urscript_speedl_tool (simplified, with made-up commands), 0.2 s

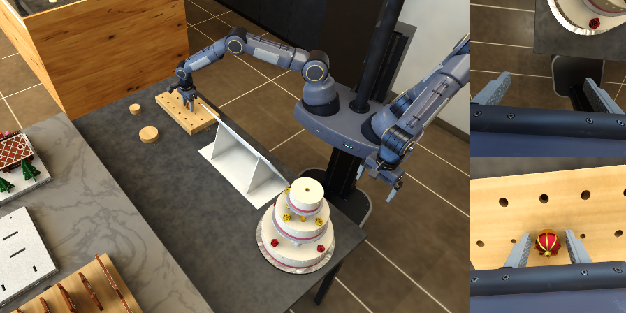R -230 1185 1391, 0 100 0, -64 0 77, 51. L 473 954 713, 0 100 0, -64 0 77, 110. Base. Camera 1235, 0 75 66, 100 0 0

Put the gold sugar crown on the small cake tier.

right: speedl(in_tool([0.000, -0.015, -0.002, 0.00, 0.00, 0.00]), a=5)
right: rq_move(136)
left: speedl(in_tool([-0.001, -0.004, 0.002, 0.00, 0.00, 0.00]), a=5)
left: rq_move(0)
set_base([0.000, 0.000, 0.00])
